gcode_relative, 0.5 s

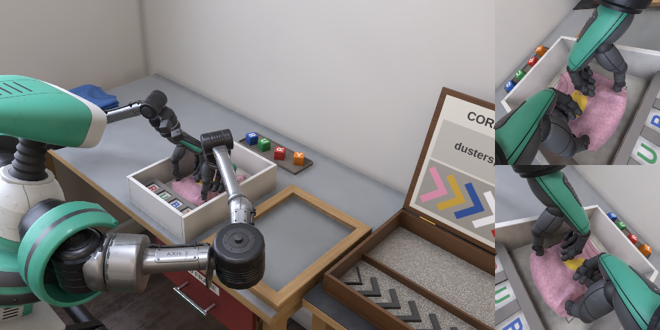R 538 -70 41, -24 8 -97, 84 52 -16, 37, tips 15 20 124, 21 73 126, 4 73 125, -12 73 122, -28 75 109. L 538 14 42, -24 -9 -97, -86 48 17, 36, tips 15 -21 124, 21 -72 126, 4 -73 125, -13 -73 122, -27 -75 109. Base. Camera -164 -936 873, 58 59 -56, 72 -69 2

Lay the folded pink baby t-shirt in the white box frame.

T1 G91 G1 X0.7 Y-0.1 Z-7.7 A0.0 B0.0 C0.0 S37.7
T1 M100 (ring) -1.0 0.7 -0.1
T2 G91 G1 X0.5 Y-0.1 Z-8.2 A0.0 B0.0 C0.0 S36.7
